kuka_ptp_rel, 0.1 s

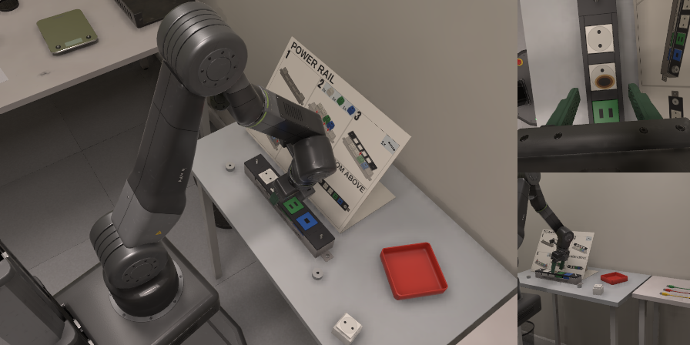R joints 12 34 102 28 49 69, 447 -58 66, 6 35 -94, 99 -17 0, 67. Torso joints 425. Camera -56 -481 1005, 42 44 -80, 72 -69 0

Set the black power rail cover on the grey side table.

PTP_REL {A1 -0.09, A2 0.41, A3 0.18, A4 0.14, A5 -0.69, A6 -0.13}
GRIP(27.2)
